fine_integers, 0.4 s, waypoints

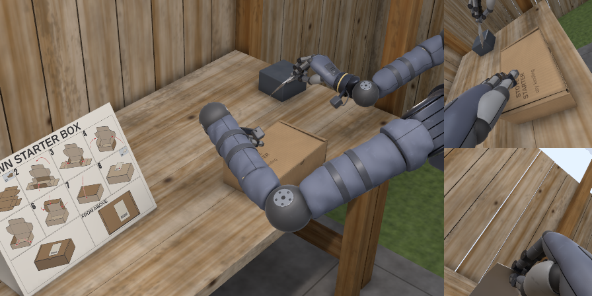R 650 -44 193, 84 12 -53, 53 2 85, 0, tips 14 42 123, 21 50 125, 4 52 125, -12 43 120, -27 49 109. L 519 323 124, -1 2 -100, -37 93 2, 30, tips 56 -104 75, 27 -144 96, 5 -153 101, -18 -145 97, -40 -121 88. Base. Camera -476 1336 1180, 59 -57 -58, -69 -72 1
64979,-4439,19307,15601,17079,9912,0,1423,4166,12294,2060,4990,12549,425,5235,12519,-1182,4330,11962,-2714,4928,10879,51916,32344,12375,5949,-30783,-365,2983,5559,-10366,7484,2696,-14358,9648,467,-15341,10144,-1771,-14475,9728,-3969,-12104,8770,0,0,0

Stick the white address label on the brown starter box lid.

60126,4596,20737,15316,17391,10196,0,2000,7071,10792,1822,2966,11554,433,4263,12051,-1180,4317,11958,-2706,4925,10879,51911,32369,12378,5950,-30786,-358,2980,5608,-10347,7460,2701,-14356,9653,468,-15339,10148,-1790,-14460,9783,-4021,-12302,8489,10,1,-5
